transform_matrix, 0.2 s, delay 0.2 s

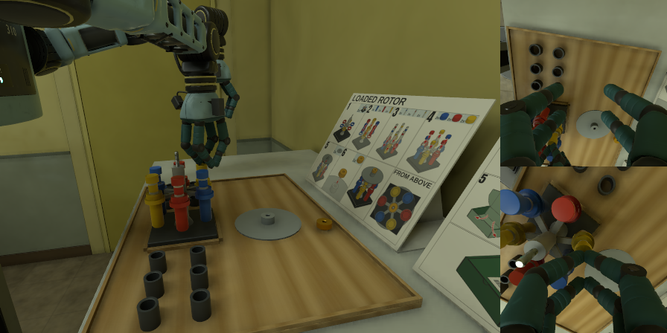R 473 -71 155, 0 1 -100, 78 62 1, 0, tips 19 -5 130, 19 7 130, -19 6 131, -19 -5 131. L 516 128 228, 0 0 -100, 99 14 0, 44, tips 18 30 131, 19 -30 131, -19 -30 131, -19 30 131. Base. Camera 449 -638 301, 19 94 -28, 98 -21 -3
right matrix: -0.621 0.784 0.004 0.473 0.784 0.621 0.012 -0.071 0.006 0.010 -1.000 0.155; gripper: 0.000; thumb: 0.019 -0.005 0.130; index: 0.019 0.007 0.130; middle: -0.019 0.006 0.131; ring: -0.019 -0.005 0.131
left matrix: -0.137 0.991 0.004 0.516 0.991 0.137 -0.004 0.128 -0.004 0.003 -1.000 0.228; gripper: 0.044; thumb: 0.018 0.030 0.131; index: 0.019 -0.030 0.131; middle: -0.019 -0.030 0.131; ring: -0.019 0.030 0.131
base: 0.000 0.000 0.000

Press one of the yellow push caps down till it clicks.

right matrix: -0.593 0.805 -0.001 0.474 0.805 0.593 -0.002 -0.076 -0.001 -0.001 -1.000 0.165; thumb: 0.019 0.000 0.128; index: 0.019 -0.003 0.127; middle: -0.019 -0.004 0.126; ring: -0.019 0.006 0.126
left matrix: -0.137 0.991 0.003 0.518 0.991 0.137 -0.004 0.128 -0.004 0.002 -1.000 0.227
